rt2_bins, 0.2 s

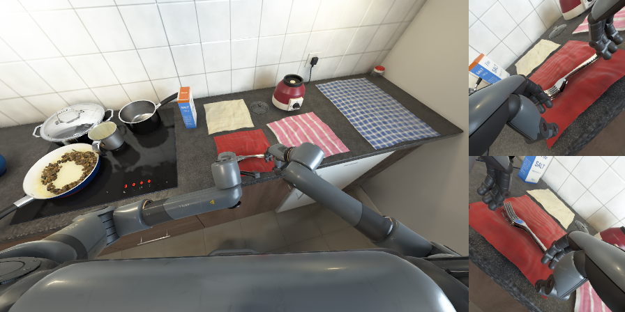R 478 -174 945, 3 1 -100, 94 34 3, 30, tips 17 23 123, 26 70 125, 6 70 124, -15 70 121. L 449 0 950, 4 0 -100, -100 -5 -4, 28, tips 17 -24 124, 26 -69 124, 6 -69 125, -15 -70 121. Base. Head -2 55. Camera 122 -3 1520, 57 -2 -82, -3 -100 0

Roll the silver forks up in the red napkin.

0 131 129 120 128 128 128 175 128 128 128 128 128 128 128 128 128 128 128 128 131 129 120 128 128 128 176 128 128 128 128 127 128 128 128 128 128 128 128 128 128 128 128 128
